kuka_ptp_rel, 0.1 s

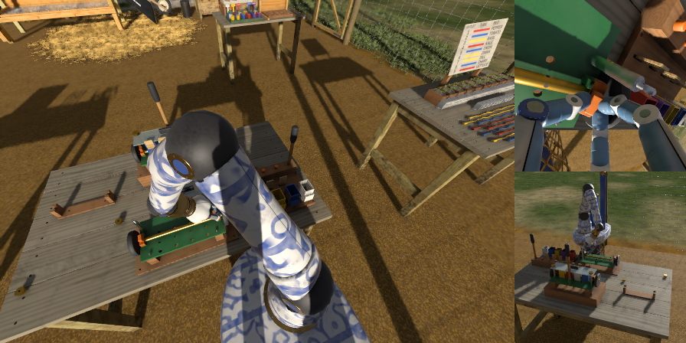R joints -34 31 8 120 -45 50 168, 405 136 113, 19 -47 -86, -7 -88 47, 4, tips 0 -19 145, 5 3 145, -5 3 145. Torso joints 584. Base. Camera 12 123 784, 60 -23 -77, -36 -93 0

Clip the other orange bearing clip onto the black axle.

GRIP(30.4)
